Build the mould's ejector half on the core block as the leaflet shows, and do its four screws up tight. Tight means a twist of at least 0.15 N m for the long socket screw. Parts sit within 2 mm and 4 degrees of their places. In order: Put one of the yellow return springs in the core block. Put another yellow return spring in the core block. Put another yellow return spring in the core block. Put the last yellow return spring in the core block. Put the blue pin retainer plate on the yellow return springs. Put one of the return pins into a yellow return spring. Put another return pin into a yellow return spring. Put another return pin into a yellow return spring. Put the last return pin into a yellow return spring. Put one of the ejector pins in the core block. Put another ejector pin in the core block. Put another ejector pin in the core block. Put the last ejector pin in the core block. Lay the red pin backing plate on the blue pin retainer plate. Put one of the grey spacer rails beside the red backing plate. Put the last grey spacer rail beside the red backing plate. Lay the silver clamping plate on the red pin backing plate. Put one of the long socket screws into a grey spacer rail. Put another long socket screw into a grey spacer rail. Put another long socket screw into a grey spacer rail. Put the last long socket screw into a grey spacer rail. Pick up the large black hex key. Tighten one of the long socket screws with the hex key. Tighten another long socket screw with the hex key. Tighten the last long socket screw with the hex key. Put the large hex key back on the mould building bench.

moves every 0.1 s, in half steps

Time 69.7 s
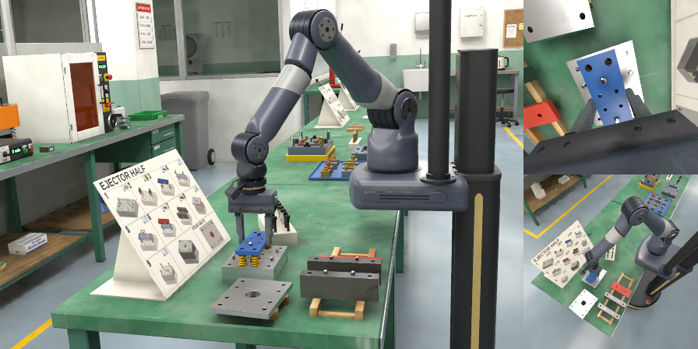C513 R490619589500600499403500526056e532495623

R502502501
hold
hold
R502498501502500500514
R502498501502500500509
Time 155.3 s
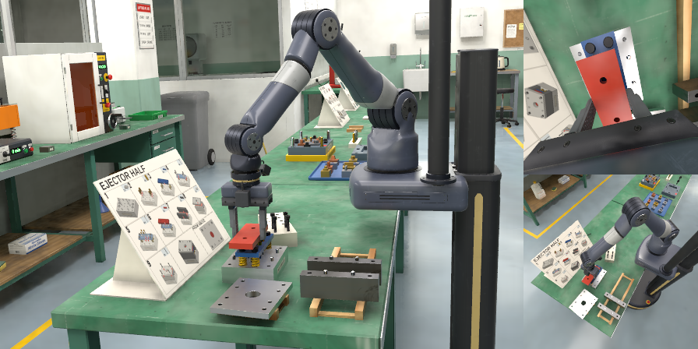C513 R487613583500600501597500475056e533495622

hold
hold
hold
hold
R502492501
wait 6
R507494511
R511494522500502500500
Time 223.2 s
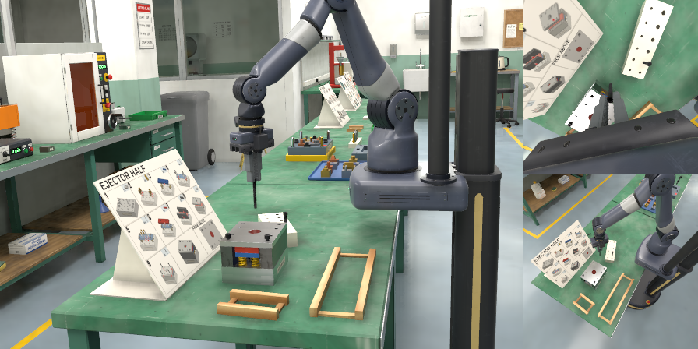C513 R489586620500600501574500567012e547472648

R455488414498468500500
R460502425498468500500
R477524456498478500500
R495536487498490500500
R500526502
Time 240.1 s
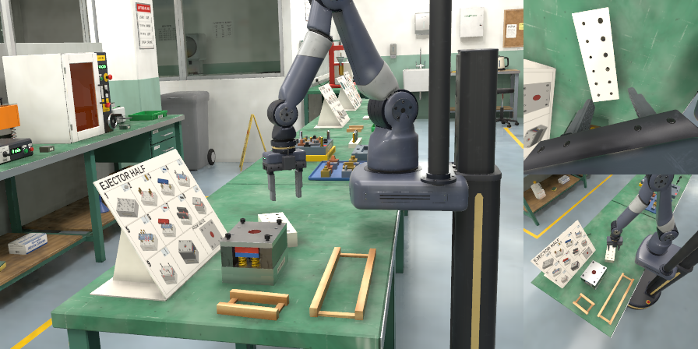C513 R511605644500600500596500530064e546471656

R497508564500464500500
R492508563500464500500
R488508562502462500500
R481510558502462500500
R476510557500464500500
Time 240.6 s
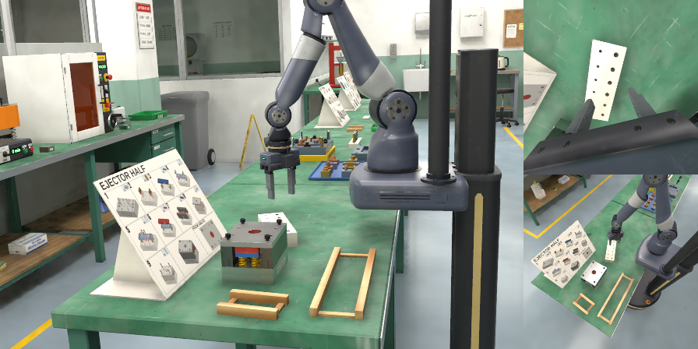C513 R508608661500600500580500561064e542473665

R470510554500464500500
R465510551500464500500
R458510547500462502500
R454510540500462502500
R450510534502464500500
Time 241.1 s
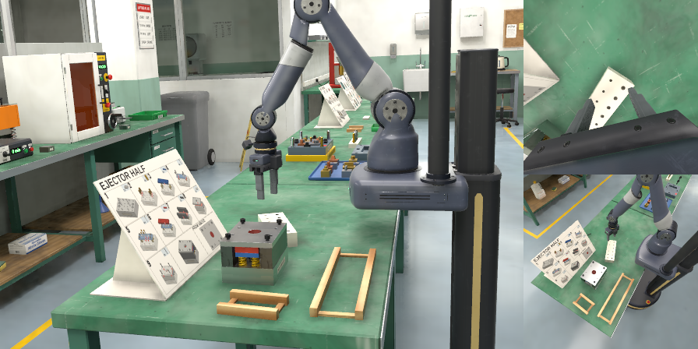C513 R497611676500600499551501586064e535477673

R445508529502464500500
R444508525500464500500
R443508521500464500500
R440510516500464502500
R437508513500464502500
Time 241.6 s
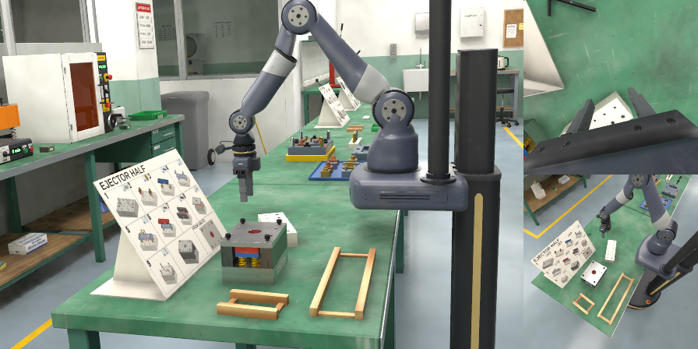C513 R481614682500600500518500598064e527485676

R439508510500464500500
R439508510500464500500
R438508508500464500500
R438506506500462500500
R437506504500462502500
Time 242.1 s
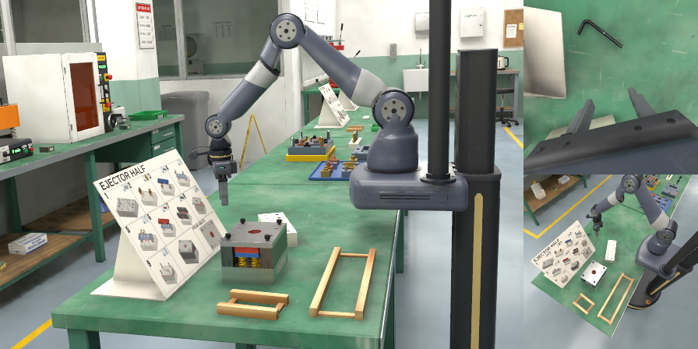C513 R463616684501600500483500599064e518494677

R437506502499464502500
R436506500498464500500
R436506500500464500500
R436506500500464502500
R440508500500464502500
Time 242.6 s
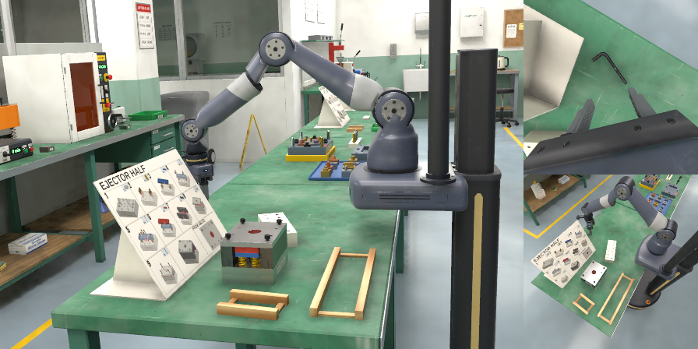C513 R445618684500600500450501587064e510506677

R449514500500464500500
R459520499500466500500
R475524500500474502500
R490522500500482502500
hold
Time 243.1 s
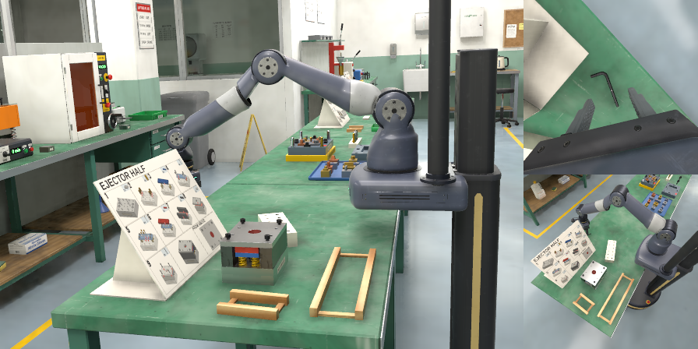C513 R436623684500600500429500571064e505518677

R500502502
hold
hold
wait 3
R504514499500498500460
R504532499500498500460
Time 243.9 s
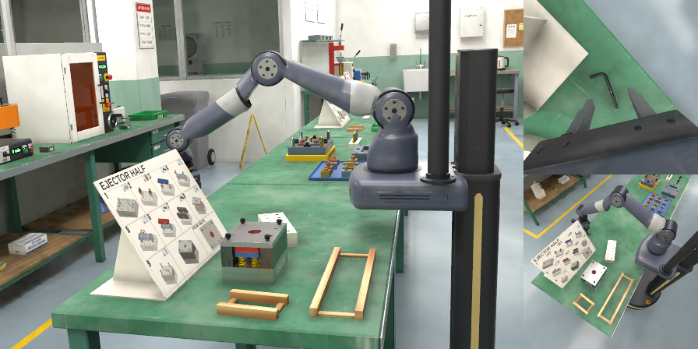C513 R436625684500600500428500569059e505519677

R504540499500498500460
R502538500500500500465
R502530500
R502520501
R502512501
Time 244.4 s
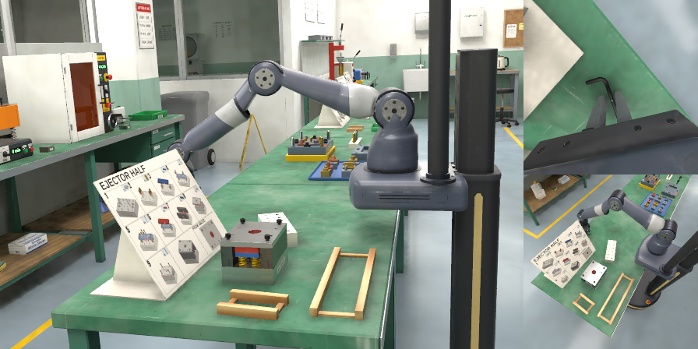C513 R436634684500600500427500569018e503525677

R502506501
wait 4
R502498500
hold
hold
hold
R502498501498498500485
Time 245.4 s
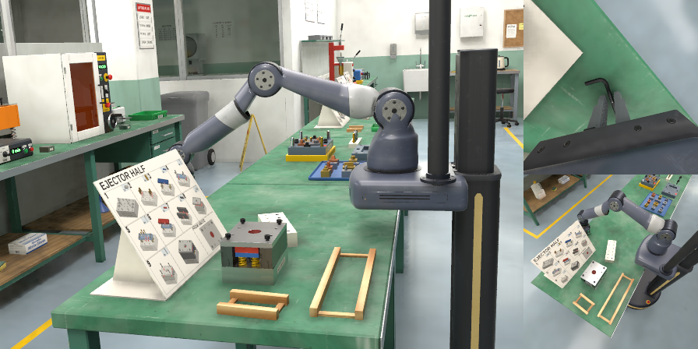C513 R436636684500600500427500569015e502526677

hold
R502498501500500500500
hold
hold
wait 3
R502488500
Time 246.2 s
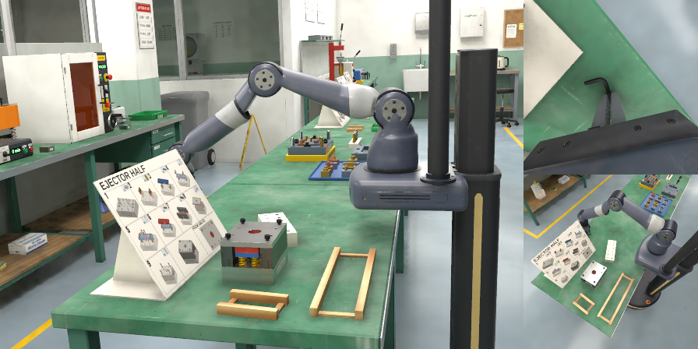C513 R436636684500600500427501568006e502526678

R504476501
R518464506
R536456512
R553440516
R569430513500498502500
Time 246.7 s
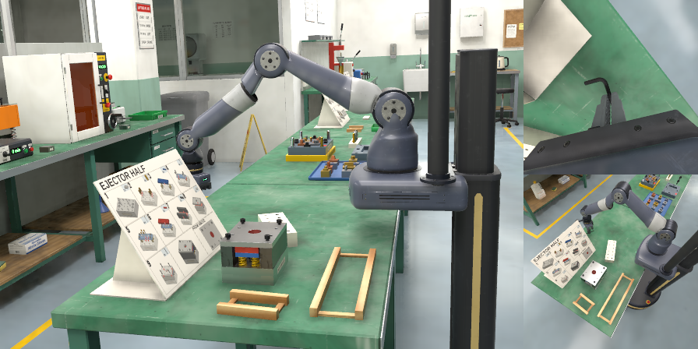C513 R445623686500600500427500568006e507513679

R578434490503494503500
R582444464505490505500
R582452448508488506500
R579458443508486508500
R572462432511486514500
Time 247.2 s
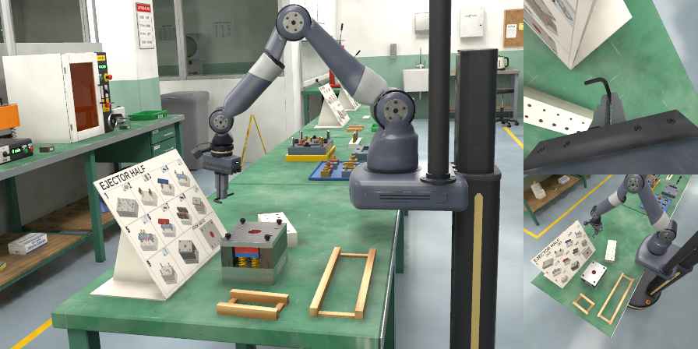C513 R466610675492599506421490560006e523488671

R563468426515486519500
R555472417516486523500
R546476417517486527500
R539480419517486529500
R533484420517488529500
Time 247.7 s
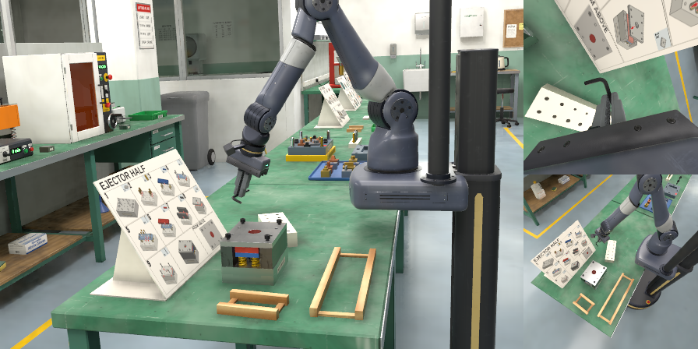C513 R479603653466592519420461545006e537476655

R531486421515490529500
R527486422515490529500
R523486421516488531500
R519486422514488534500
R519486424512490534500
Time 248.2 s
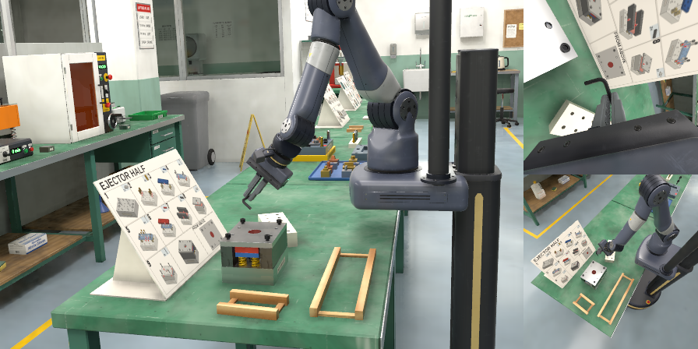C513 R485600633442577526430436531006e545477636

R519486424512490534500
R519488422513490536500
R517488424512490534500
R519488424512490534500
R519486424512490534500
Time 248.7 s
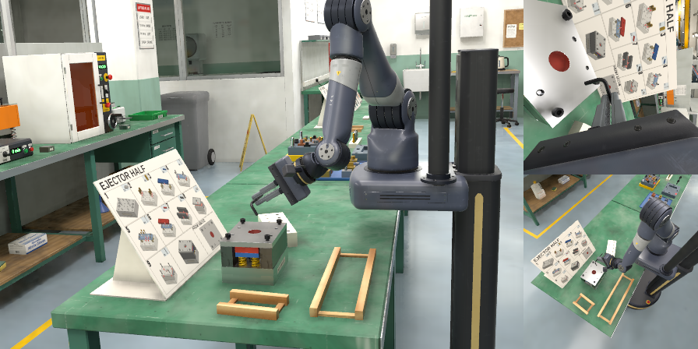C513 R491597609416548527455412515006e551486614

R521486421510488535500
R521486421510488535500
R521486421511490537500
R519488422508490535500
R519494430506490534500
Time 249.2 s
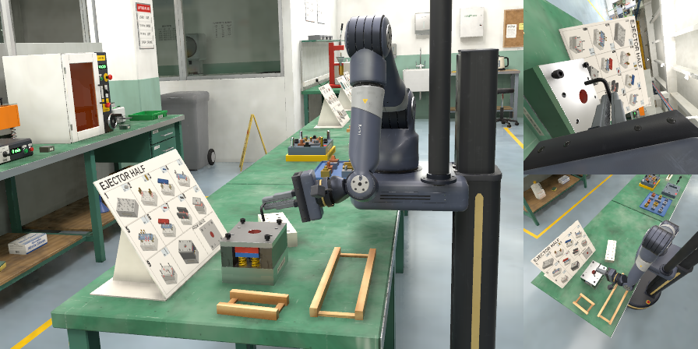C513 R497593587404516521485401504006e560501596

R518500444505490532500
R511514467505494521500
R502524489502498510500
R498520500
R500506502500498500500
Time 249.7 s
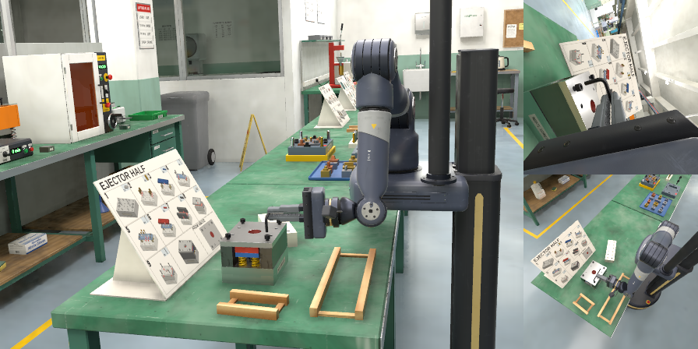C513 R499597581402502518498400501006e562514588

R500500502
hold
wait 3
R499500504
hold
hold
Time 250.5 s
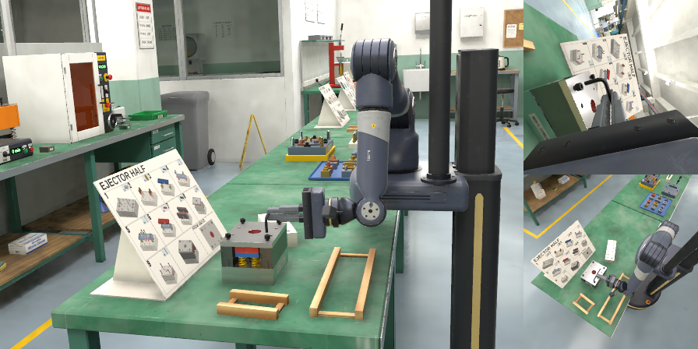C513 R498597581402502517498400501006e562514588

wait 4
R500502502
R499504504500498500500
R499504504500496500500
R501504504
R501504504500498500500
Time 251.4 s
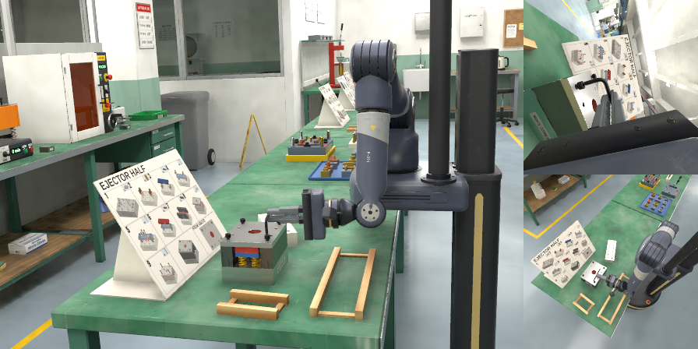C513 R498599581401502516498400500006e561515588

R500504502
R500502502500504500500
R502502501500508500500
R504502501500508500500
R504502501500508500500
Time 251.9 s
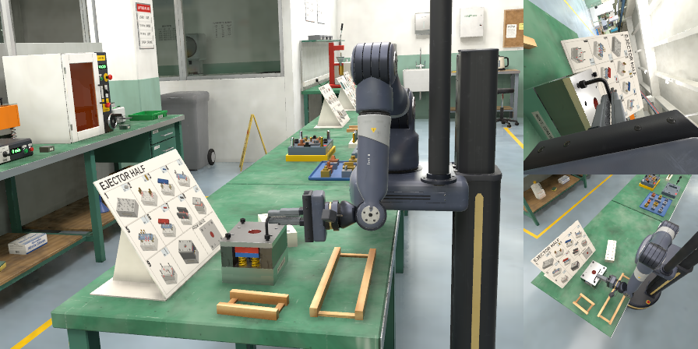C513 R499599581402502519498400501006e562516587

hold
hold
hold
R500502502
R500504502
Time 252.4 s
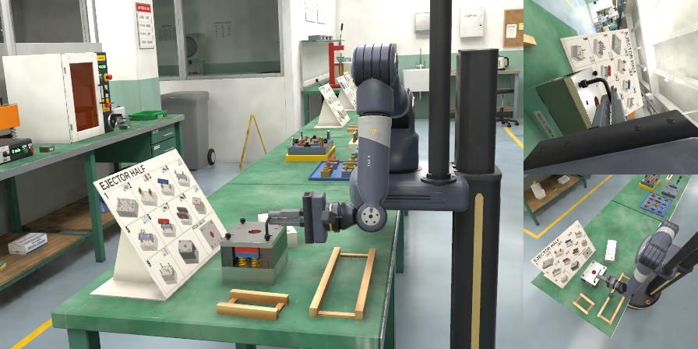C513 R499600581402502522498400500006e562517587

hold
hold
R500498502500500500514
R500498502500500500510
hold
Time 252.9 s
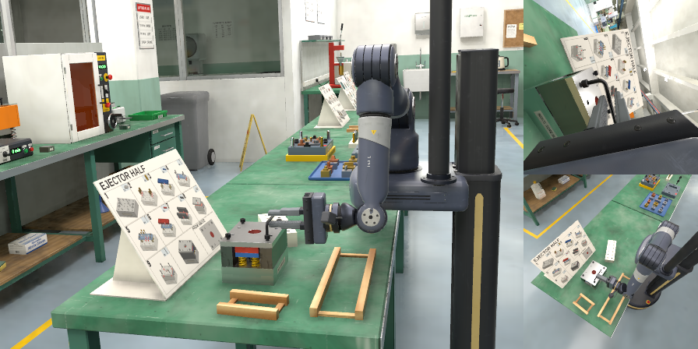C513 R499600581402502522498400500016e562517587

hold
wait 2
R512488499498500499500
R522476497497500497500
R518476498496500484500
R508482498493500471500
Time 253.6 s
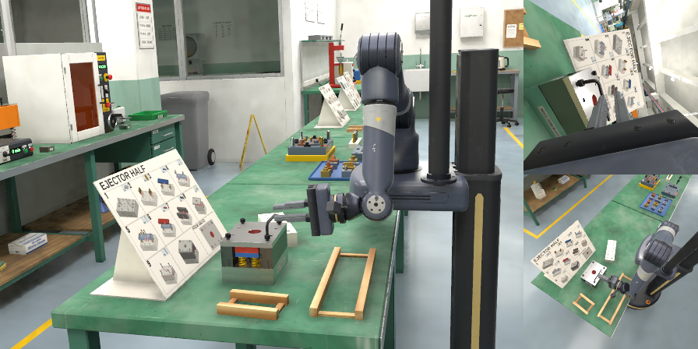C513 R502596580403511521489401503016e565511588

R500488502492502465500
R497490503491502463500
R496492501491500463500
R494494501491500463500
R492498500491500463500
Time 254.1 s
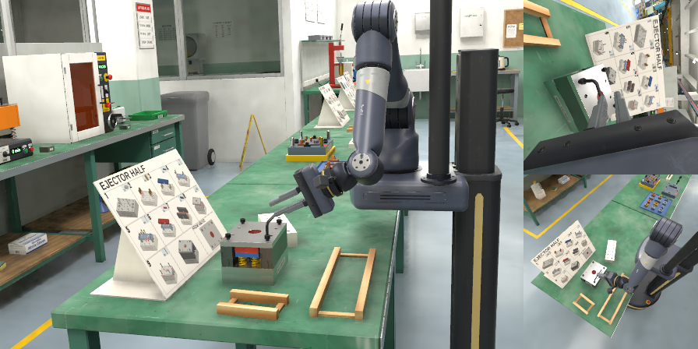C513 R501595580413545520456411510016e565493600

R490500500491500463500
R488502501491500463500
R486504501491500463500
R484506502491500463500
R484506502491502463500
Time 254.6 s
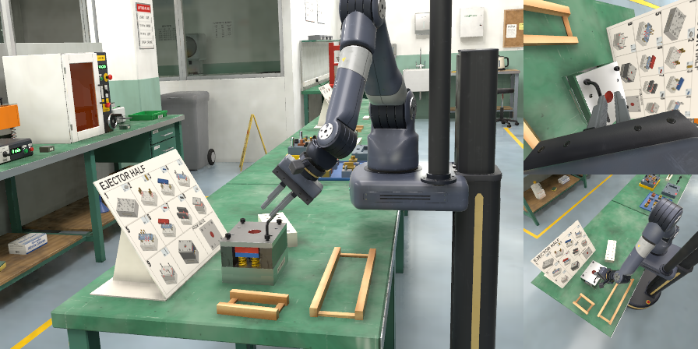C513 R498596580431571515431429516016e560484612

R485504499491502463500
R485504499491500463500
R485504499491500463500
R486504501491500463500
R488504501491500463500
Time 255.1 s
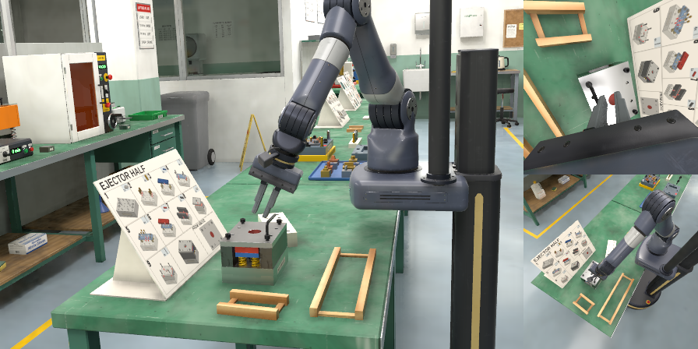C513 R493597579463593509410462521016e552482619

R490504500491500463500
R491504498491500463500
R494506499491500463500
R498510500490500467500
R502512500492500473484
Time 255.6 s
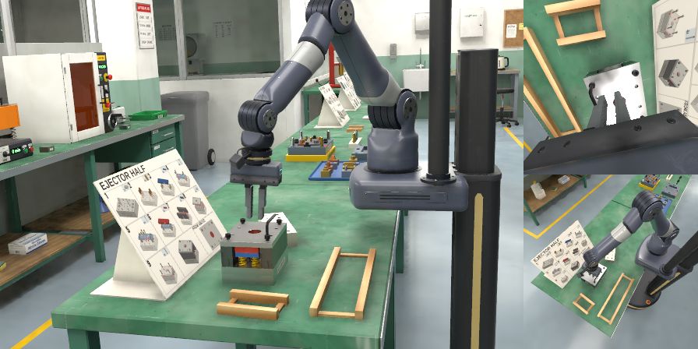C513 R491599579493600501403492523016e542486623

R502522501496500482500
R502528501
R502520501
hold
hold
hold
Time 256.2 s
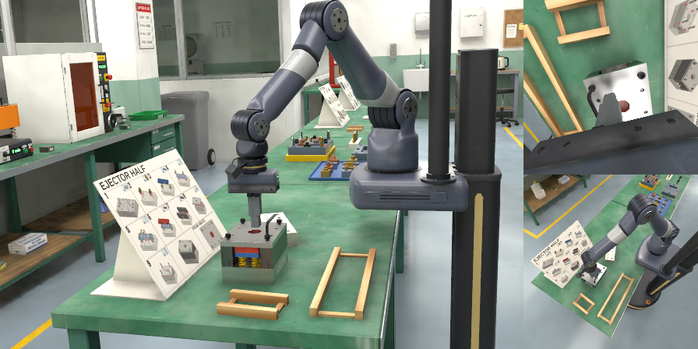C513 R491604579500600500403500523000e538490622

hold
hold
R502498501
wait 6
R518498508500506500500
R538498512500514500500
R556498503500516500500
R563498487500516500500
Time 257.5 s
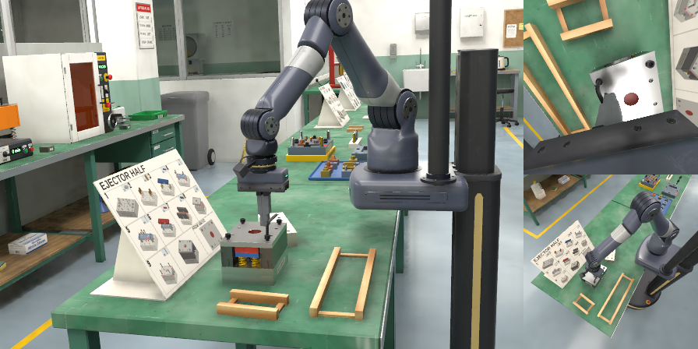C513 R498604580500600500405500531000e542487622

R551498455500516500500
R529498430500518500500
R487500429500518500500
R450500446500516500500
R427500486500516500500
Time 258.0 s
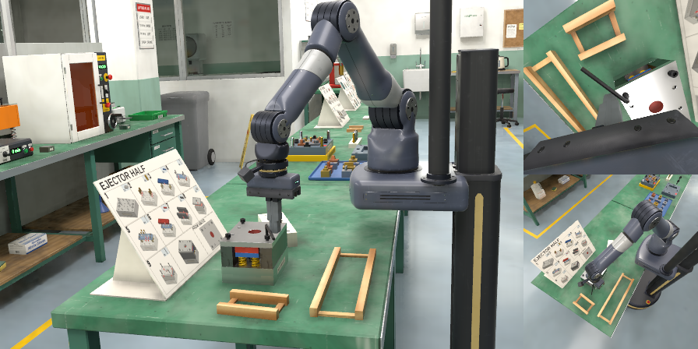C513 R500604564500600500411500546000e543492614

R426500528498516500500
R457498561498516500500
R495498577498516500500
R540498565500516500500
R571498539500518500500
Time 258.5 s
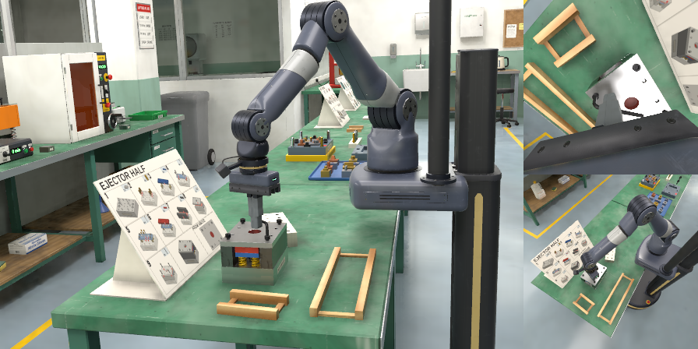C513 R494604578500600499419501559000e539489621

R577498494500518502500
R563498452500516502500
R522500429502516500500
R481500426501516498500
R444500455500516498500
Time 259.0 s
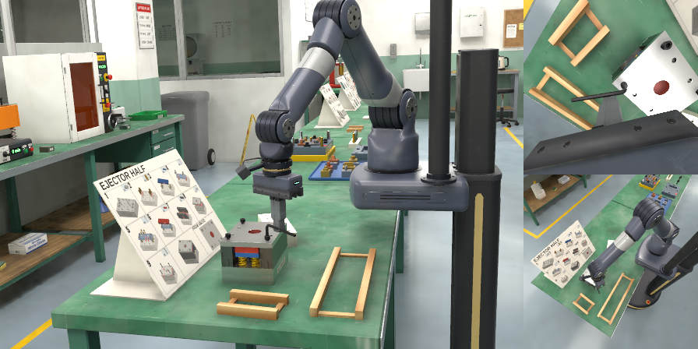C513 R503604566500600500430500571000e544491615

R424498491498516500500
R433498536498516500500
R460500567500516500500
R503498575500518500500
R546498565500518500500
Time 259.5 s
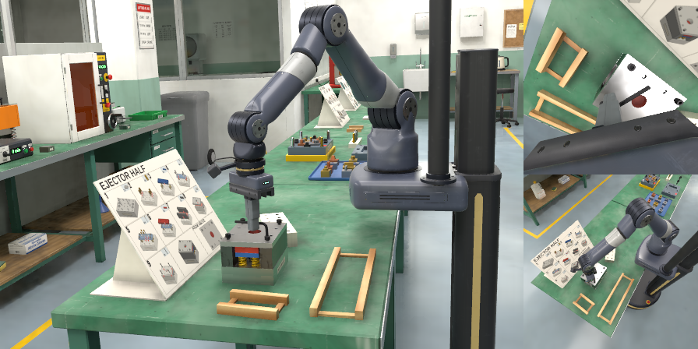C513 R491604575501600500442501582000e538492620

R572498528500516502500
R579498486500516502500
R555498446500516500500
R518498426500516500500
R472500433500516500500
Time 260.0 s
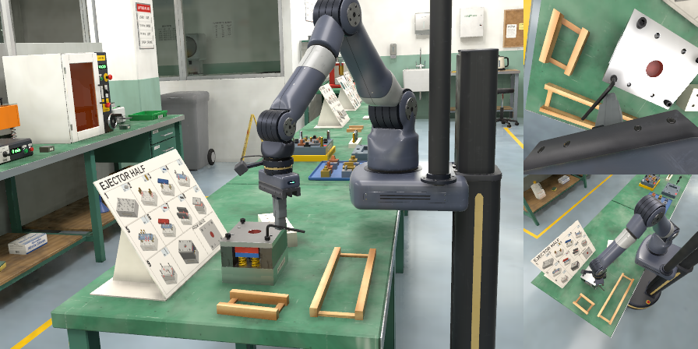C513 R505604569499600500456500590000e545488617

R439500457500516500500
R424500501498518500500
R434500542498516500500
R469498571500516500500
R512498577500516500500
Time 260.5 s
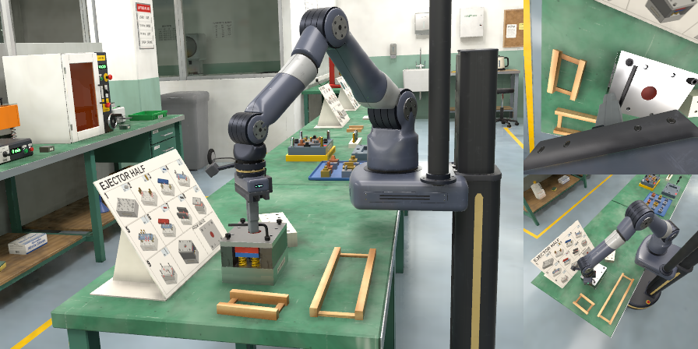C513 R490604570500600500469500595000e538493618

R552498556500516500500
R577498523500518500500
R573498477500518502500
R550498441500516500500
R507500426500516500500
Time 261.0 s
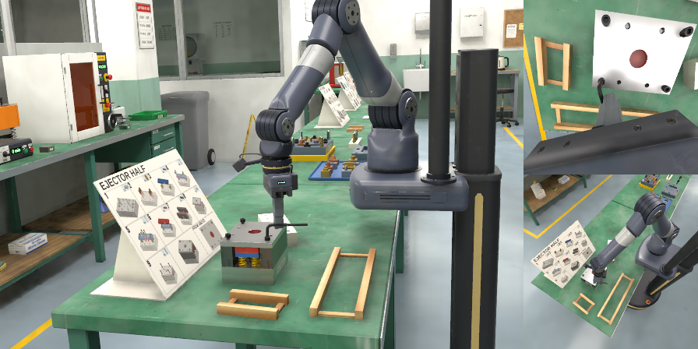C513 R504604575499600500485500599000e545487618

R468500432500516500500
R442500462500516500500
R433500495500516500500
R445498519498518500500
R462498531498516500500
